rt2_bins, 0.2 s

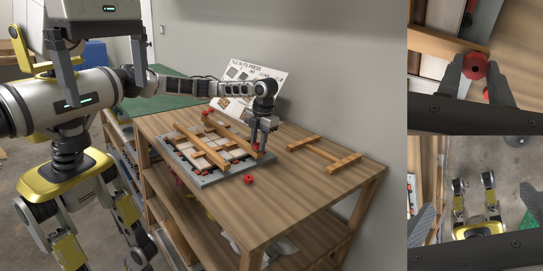R 394 -87 1258, 0 0 -100, 0 -100 0, 110. L 453 427 939, 0 0 -100, 95 -31 0, 31. Base. Camera 712 -301 1364, -50 73 -46, 82 57 2

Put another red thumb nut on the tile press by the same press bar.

0 128 128 128 128 128 128 0 128 128 128 128 129 38 205 128 128 128
